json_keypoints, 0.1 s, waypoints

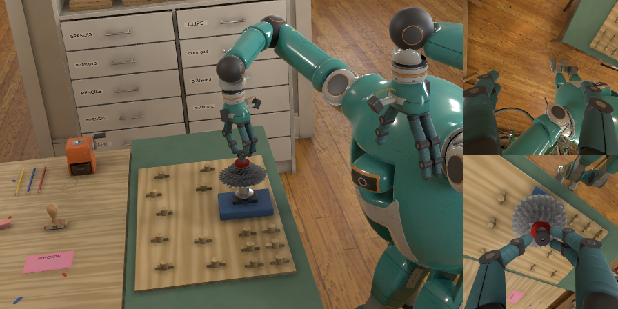R 341 -332 195, -1 7 -100, -25 97 7, 28, tips 0 -23 145, 12 22 146, -12 22 147. L 302 320 470, 0 0 -100, 0 -100 0, 126, tips 0 75 145, 12 -74 147, -12 -74 147. Base. Camera 1024 1226 1092, -34 -81 -47, -90 42 -7
{"right": {"points": [342.4, -340.2, 314.5, 347.0, -355.4, 193.2, 335.0, -308.8, 196.5], "thumb": [0.0, -23.2, 145.1], "index": [11.5, 22.3, 146.5], "middle": [-11.5, 22.1, 146.5]}, "left": {"points": [301.6, 319.5, 590.2, 301.7, 246.6, 470.1, 301.8, 392.7, 470.3], "thumb": [0.0, 75.1, 145.4], "index": [11.5, -74.1, 146.5], "middle": [-11.5, -74.1, 146.5]}, "base": [0.0, 0.0, 0.000]}

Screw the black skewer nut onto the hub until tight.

{"right": {"points": [345.0, -338.3, 314.3, 353.6, -352.3, 193.0, 328.8, -310.8, 196.1], "thumb": [0.0, -22.8, 145.0], "index": [11.5, 21.9, 146.4], "middle": [-11.5, 21.8, 146.5]}, "left": {"points": [301.4, 319.2, 590.2, 301.4, 246.1, 470.3, 301.4, 392.2, 470.2]}, "base": [-0.1, -0.1, 0.000]}
